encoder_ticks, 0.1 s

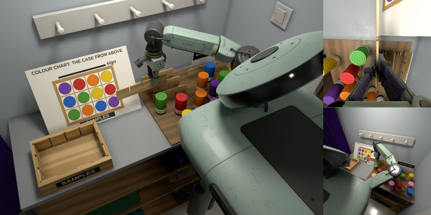R joints 56 114 -73 106 -63 98 -37, 667 19 941, 1 -1 -100, 100 3 1, 3. Torso joints 545. Base. Camera -128 406 1709, 60 -32 -73, -45 -89 2
2685,3344,1214,3249,1328,3168,1630,3,545,0,0,2048

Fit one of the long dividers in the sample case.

2594,3339,1227,3262,1331,3173,1736,0,545,0,0,2048
